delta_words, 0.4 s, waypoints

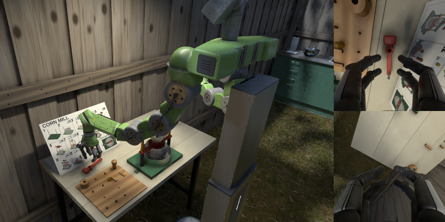R 182 642 1485, 2 99 14, -99 0 12, 19, tips 18 -18 146, 18 18 146, -18 18 146, -18 -18 146. L -364 863 1045, 0 100 0, -88 0 47, 37, tips 19 26 146, 18 -27 147, -18 -26 147, -18 27 147. Base. Camera 932, 3 46 89, 100 -7 0

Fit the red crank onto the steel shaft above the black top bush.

R right 0 tipaway 0 open 1t500500500i500500500m500500500r500500500 L left 2 down 58 near 1 tipaway 0 open 1t500499500i500500500m500500500r500500500 B500500500
